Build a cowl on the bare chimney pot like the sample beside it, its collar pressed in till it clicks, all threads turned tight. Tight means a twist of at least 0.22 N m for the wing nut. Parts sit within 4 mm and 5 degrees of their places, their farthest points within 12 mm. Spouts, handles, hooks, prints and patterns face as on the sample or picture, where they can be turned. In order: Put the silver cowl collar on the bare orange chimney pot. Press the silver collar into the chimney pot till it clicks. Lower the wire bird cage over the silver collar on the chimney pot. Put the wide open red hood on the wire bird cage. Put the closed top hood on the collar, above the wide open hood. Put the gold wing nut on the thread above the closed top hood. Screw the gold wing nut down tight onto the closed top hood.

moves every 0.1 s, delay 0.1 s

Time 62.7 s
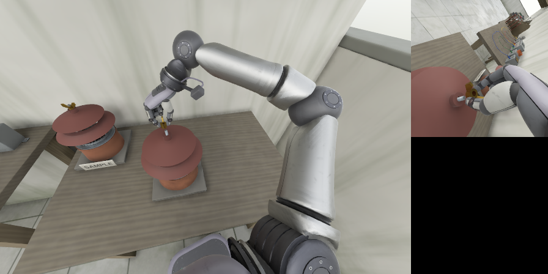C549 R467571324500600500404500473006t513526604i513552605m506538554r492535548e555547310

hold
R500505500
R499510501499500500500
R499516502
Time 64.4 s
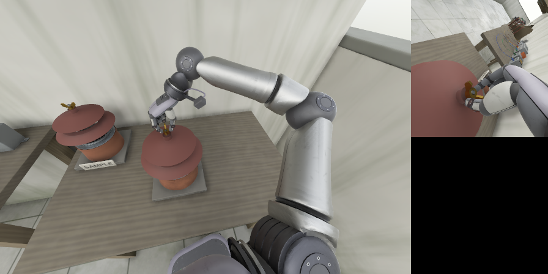C549 R467579326500600499405499467010t513523605i513555605m506538554r492535548e556551312

R502495504500495500500t500489500i500511500m500499505r500499504
R502495506501495500500m500500505r500499505
R503496507500495500500m499500505r500499505
R505496509500495500500m499500504
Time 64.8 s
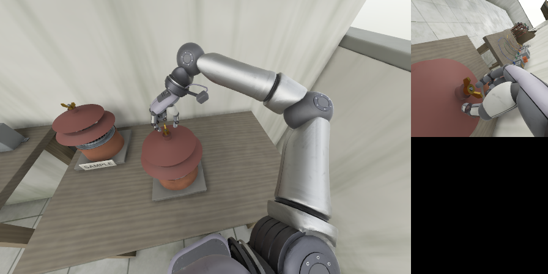C549 R468577328499600499408499462026t513513605i513565605m506537559r492534553e555552312

R507498510500495500500
R509499510500495500500r500500501
R513499509500495500500
R517499506500495499500
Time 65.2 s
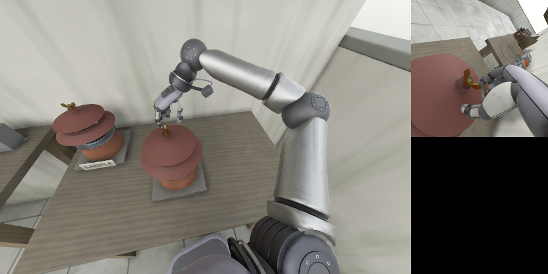C549 R471577331499600499410499456028t513512605i513569605m505537562r492534555e555553313

R521499499501495499500i500497500
R521500491501494500500
R515500481500494500500i500495500
R507500474500494500500i500494500
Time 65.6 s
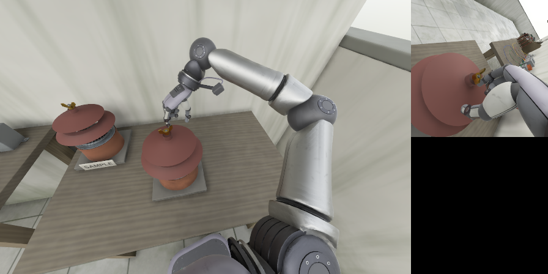C549 R478577330499600500413499450028t513512605i512568605m505537562r492534555e559554311

R494499473500495499500i501496500m500500501
R483499477500495500500e492498503
R475499487500495500500e481499508
R471500497500495500500i500502501
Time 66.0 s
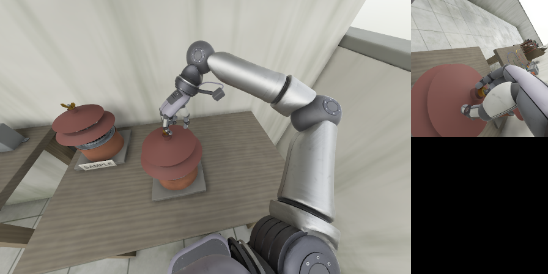C549 R474577323500600500416499445025t513512605i513562605m505537562r492534555e558553312

R474501510500495500500i500503501
R479501519500495500500i500504501
R490500525500495500500i499505500
R500500527501495500500
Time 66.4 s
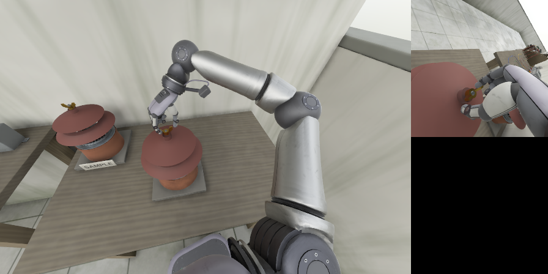C549 R467577328500600499420499440026t513512605i514565606m505537563r492534555e548553315

R512500524501495500500i499503499
R521500517500495500500i499500499
R525500505500495500500i499498499
R525499493500495500500i500495500
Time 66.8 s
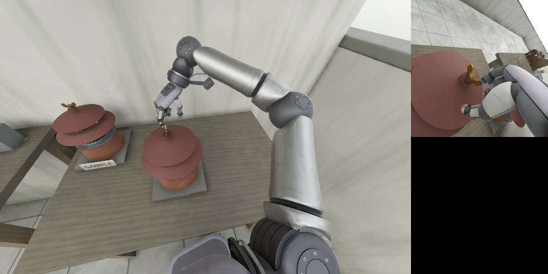C549 R473577334500600499424499435030t513512605i512572605m505537563r492534555e549554315

R519499482501495500500i500494500
R511499475500494500500i501493500
R499499472500494499500i502494500
R487499474500494499500
